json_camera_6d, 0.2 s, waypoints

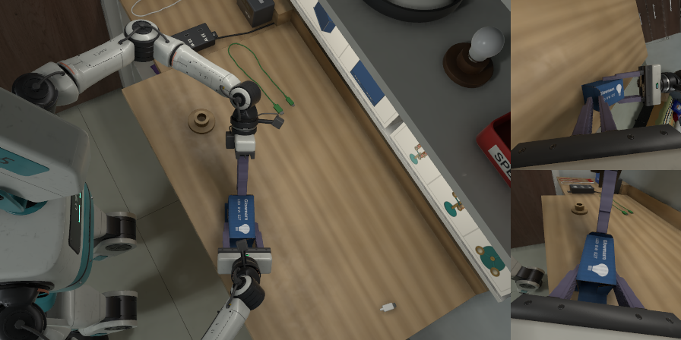R -38 157 1392, -8 -46 89, 100 1 10, 67. L -36 48 1379, -5 88 47, 9 47 -88, 14. Base. Camera 1373, 10 -37 -92
{"right": {"position": [-0.038, 0.157, 1.392], "rotation": [0.053, -0.889, -0.454, 0.995, 0.010, 0.097], "gripper": 0.067}, "left": {"position": [-0.036, 0.048, 1.379], "rotation": [0.994, -0.005, 0.105, 0.095, 0.471, -0.877], "gripper": 0.014}, "base": [0.000, 0.000, 0.000]}

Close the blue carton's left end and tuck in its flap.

{"right": {"position": [-0.038, 0.157, 1.394], "rotation": [0.058, -0.894, -0.445, 0.994, 0.010, 0.109], "gripper": 0.062}, "left": {"position": [-0.036, 0.050, 1.383], "rotation": [0.994, -0.003, 0.106, 0.095, 0.468, -0.878], "gripper": 0.014}, "base": [0.000, 0.000, -0.001]}
